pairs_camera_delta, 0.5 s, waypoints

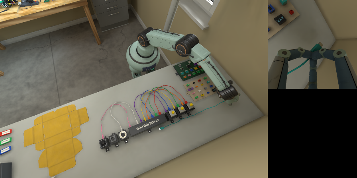R 682 66 907, 64 19 75, 58 52 -63, 1, tips 0 -9 133, 6 3 130, -7 6 133. Base. Camera 1019, -4 -44 -90

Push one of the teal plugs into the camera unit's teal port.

position x=-56 y=-18 z=-106 rotation rx=+1.6 ry=+9.6 rz=+6.1 grip=-1 thumb thumb_x=+0 thumb_y=+12 thumb_z=-9 index index_x=-12 index_y=-6 index_z=-10 middle middle_x=+16 middle_y=-11 middle_z=-15 | base forward=+0 left=+0 turn_left=+0.0
